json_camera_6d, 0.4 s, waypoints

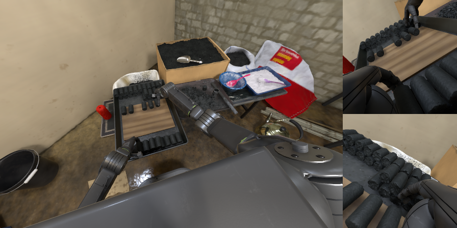R -102 -103 809, -25 60 76, -32 -79 52, 75, tips 12 -4 105, 20 83 106, 5 83 106, -8 34 56, -18 33 50. L -180 181 624, 24 47 85, 29 80 -53, 58, tips 13 -4 105, 20 -75 105, 6 -75 105, -8 -35 47, -18 -35 42. Base. Camera 682, 0 -55 -84
{"right": {"position": [-0.102, -0.103, 0.809], "rotation": [-0.913, 0.117, -0.391, -0.324, -0.789, 0.522], "gripper": 0.075, "thumb": [0.012, -0.004, 0.105], "index": [0.020, 0.083, 0.106], "middle": [0.005, 0.083, 0.106], "ring": [-0.008, 0.034, 0.056], "little": [-0.018, 0.033, 0.050]}, "left": {"position": [-0.180, 0.181, 0.624], "rotation": [0.924, -0.379, -0.057, 0.295, 0.798, -0.526], "gripper": 0.058, "thumb": [0.013, -0.004, 0.105], "index": [0.020, -0.075, 0.105], "middle": [0.006, -0.075, 0.105], "ring": [-0.008, -0.035, 0.047], "little": [-0.018, -0.035, 0.042]}, "base": [0.000, 0.000, 0.000]}

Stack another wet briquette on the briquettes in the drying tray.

{"right": {"position": [-0.101, -0.096, 0.817], "rotation": [-0.914, 0.118, -0.389, -0.324, -0.790, 0.521], "gripper": 0.068, "thumb": [0.012, 0.001, 0.105], "index": [0.020, 0.079, 0.106], "middle": [0.005, 0.078, 0.106], "ring": [-0.008, 0.034, 0.056], "little": [-0.018, 0.033, 0.050]}, "left": {"position": [-0.179, 0.180, 0.625], "rotation": [0.924, -0.379, -0.057, 0.294, 0.798, -0.526], "gripper": 0.044, "thumb": [0.013, -0.008, 0.105], "index": [0.020, -0.073, 0.105], "middle": [0.006, -0.073, 0.105], "ring": [-0.008, -0.036, 0.047], "little": [-0.018, -0.035, 0.043]}, "base": [0.000, 0.000, 0.000]}
